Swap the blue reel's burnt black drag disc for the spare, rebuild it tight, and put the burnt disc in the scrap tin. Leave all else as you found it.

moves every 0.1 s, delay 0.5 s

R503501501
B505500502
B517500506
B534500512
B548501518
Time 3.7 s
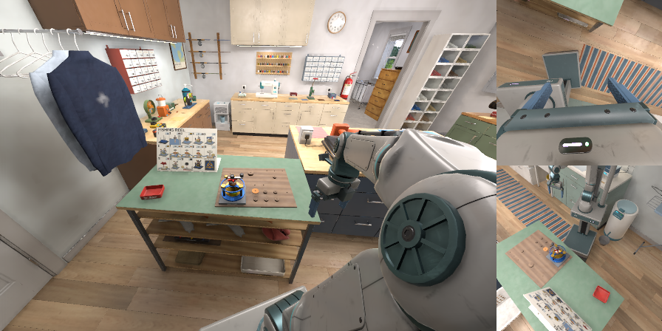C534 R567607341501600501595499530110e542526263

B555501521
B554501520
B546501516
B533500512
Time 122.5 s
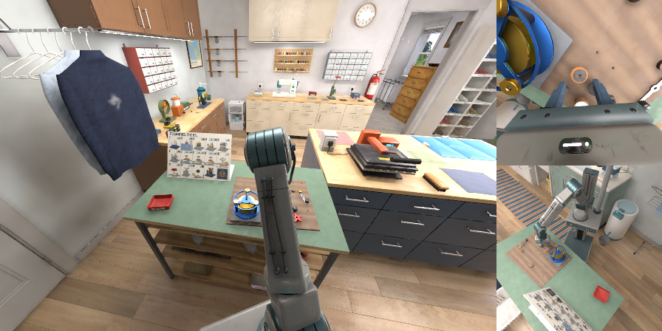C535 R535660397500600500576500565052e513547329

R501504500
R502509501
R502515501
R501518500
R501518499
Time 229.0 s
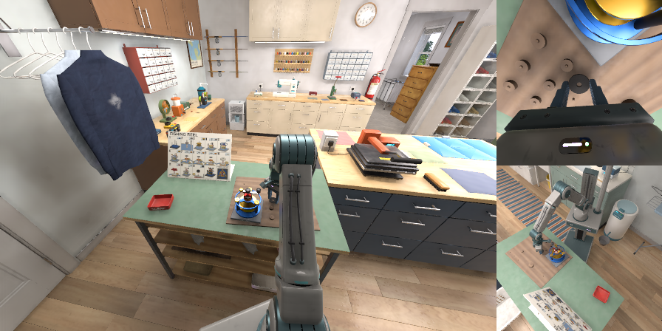C535 R537667409501600500432501573040e530554337

R456482527503516504500
R451486522503516504500
R448489516502516504500
R447491512502516504500
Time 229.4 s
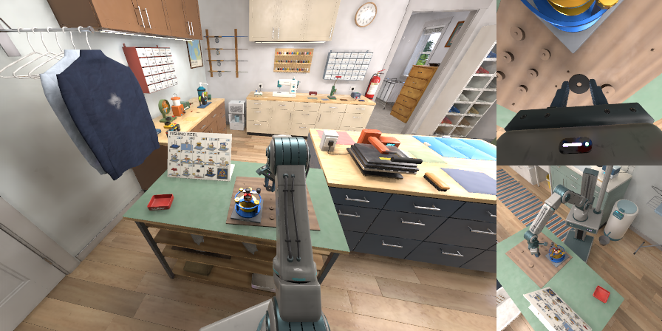C535 R533658421499600501436499576040e527557341

R446494507502516505500
R444496504502515505500
R444497501502515505500
R444499499501516505500
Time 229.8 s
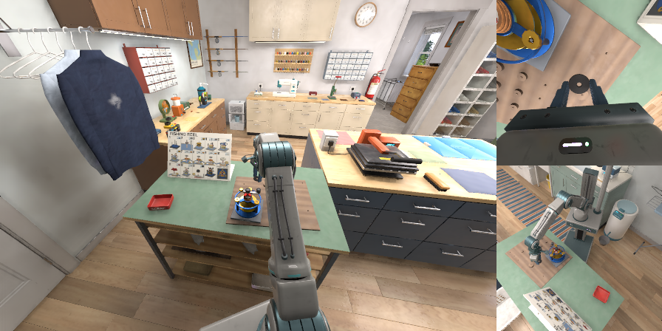C535 R513650434495600505456493589040e520562345

R444500497501516505500
R444501495501515505500e469519502
R445502493501515506500e469517500
R445503491501516506500
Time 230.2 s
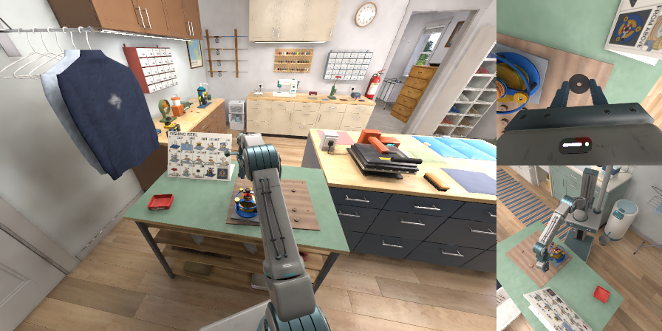C535 R490647438490599509477489597040e510565346

R445504489500516506500
R445505488500515506500
R446505486500515506500
R447506485500515506500
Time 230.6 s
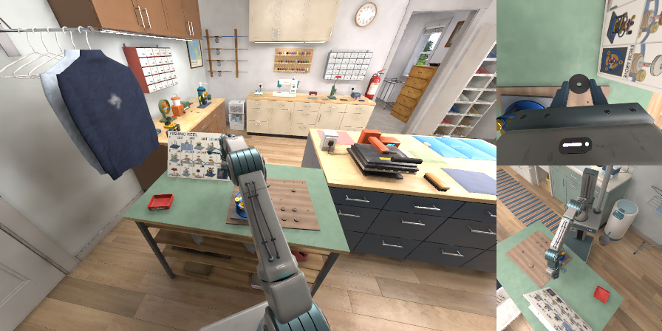C535 R470647438487598513497486599040e499568344

R447507483500515506500
R448508482500515507500
R448508480500515507500
R449508479499515507500
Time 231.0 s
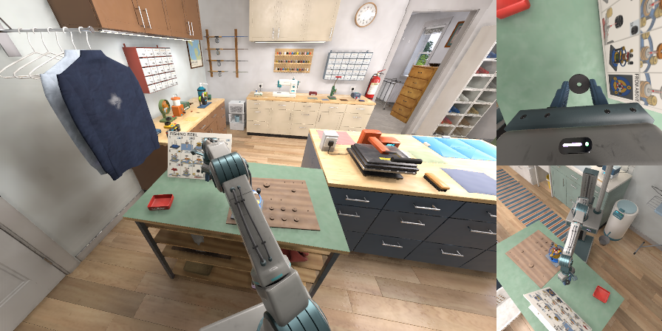C535 R447649435482597517520487597040e488571341

R450509478499515507500
R451511477499515507500
R454510476499514507500
R458510476499513507500
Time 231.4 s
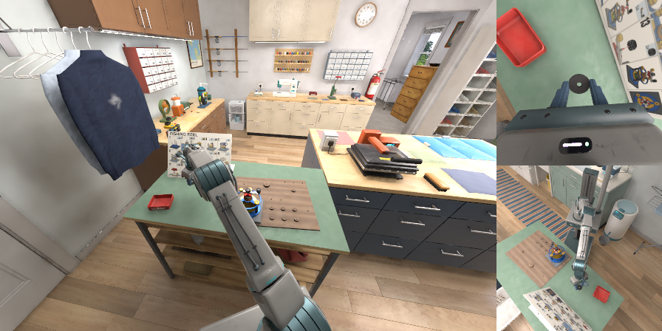C535 R422652428477595522544490589040e478574337

R465509479499510506500
R474508483499506504500
R485505490
R495504496
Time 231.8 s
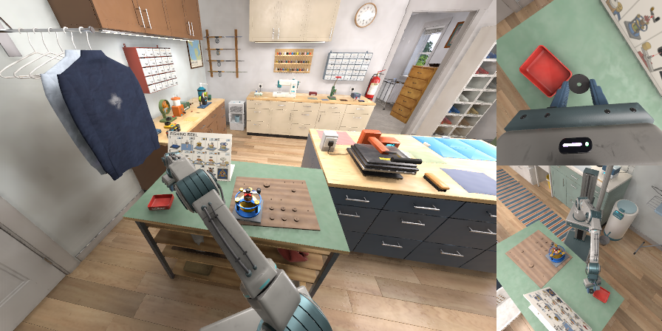C535 R401655420473593526563496578040e467579333

R503503502
R503501501
hold
R501500497
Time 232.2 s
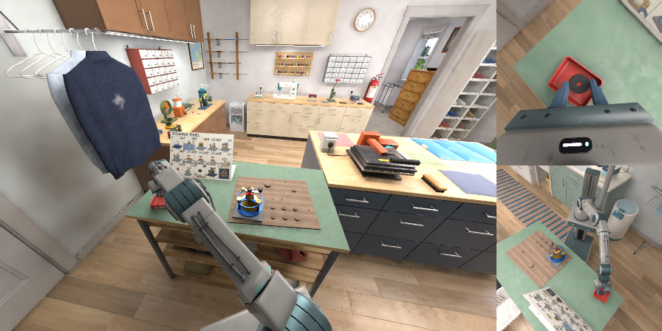C534 R389658416471591529572501570040e464584333

R502500498
R502501499
R501506500
R499513499
